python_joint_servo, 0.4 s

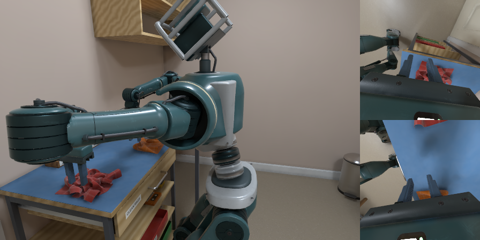R joints 98 40 -101 117 -87 83 -14, 389 -131 938, -1 -1 -100, 100 0 -1, 34. L joints 106 64 -110 122 94 -81 -33, 381 259 940, 0 -2 -100, 100 1 0, 35. Torso joints 380. Base. Camera -110 754 1303, 28 -92 -27, -96 -29 -2
right.servo_j([1.707, 0.699, -1.757, 2.035, -1.518, 1.445, -0.244])
right.gripper.move(0.034)
left.servo_j([1.858, 1.112, -1.927, 2.123, 1.636, -1.410, -0.578])
left.gripper.move(0.035)
torso.move(0.380)
base.move(0.000, 0.000, 0.000)

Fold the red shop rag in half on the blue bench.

right.servo_j([1.693, 0.639, -1.754, 2.001, -1.528, 1.437, -0.216])
left.servo_j([1.838, 1.070, -1.925, 2.109, 1.628, -1.392, -0.551])
